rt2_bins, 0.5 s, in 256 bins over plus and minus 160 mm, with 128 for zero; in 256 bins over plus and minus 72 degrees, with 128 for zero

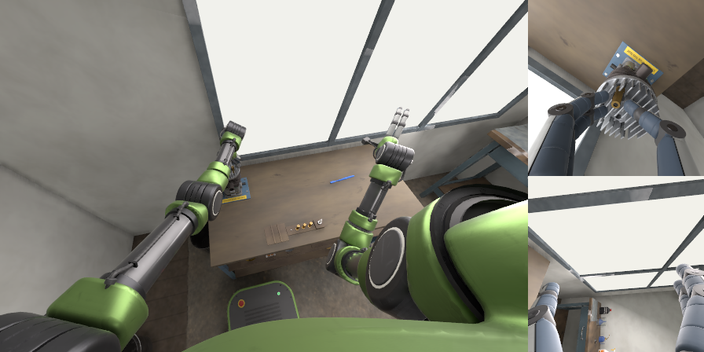R 547 -615 535, 77 -64 0, 0 0 100, 126, tips 0 -87 139, 12 86 140, -12 85 140. L 705 14 280, 22 -9 -97, -47 86 -18, 21, tips 0 19 146, 12 -18 146, -12 -18 146. Base. Camera 105 -18 1029, 56 -12 -82, -22 -98 0

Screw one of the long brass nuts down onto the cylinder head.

0 128 128 128 128 128 128 1 128 128 128 128 128 128 128 128 128 127 127 128 111 144 227 213 128 128 128 128 128 128 128 128 128 128 128 128
